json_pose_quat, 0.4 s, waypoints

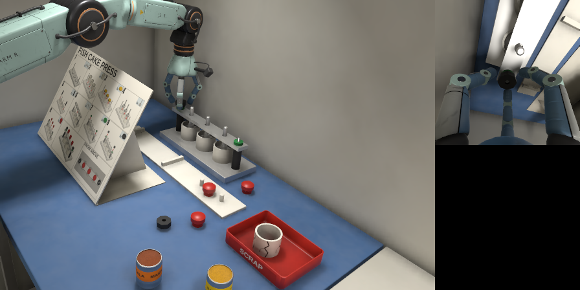R 672 140 120, -1 0 -100, -98 18 1, 46, tips 0 -31 147, 27 16 147, -27 16 147. Base. Camera -19 -799 595, 60 65 -47, 76 -64 9
{"arm": {"position": [0.672, 0.140, 0.120], "rotation": [0.003, 0.641, -0.768, -0.004], "gripper": 0.046, "thumb": [0.000, -0.031, 0.147], "index": [0.027, 0.016, 0.147], "middle": [-0.027, 0.016, 0.147]}, "base": [0.000, 0.000, 0.000]}

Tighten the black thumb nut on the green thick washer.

{"arm": {"rotation": [0.004, 0.651, -0.759, -0.003], "gripper": 0.025, "thumb": [0.000, -0.019, 0.147], "index": [0.017, 0.010, 0.147], "middle": [-0.017, 0.010, 0.147]}}
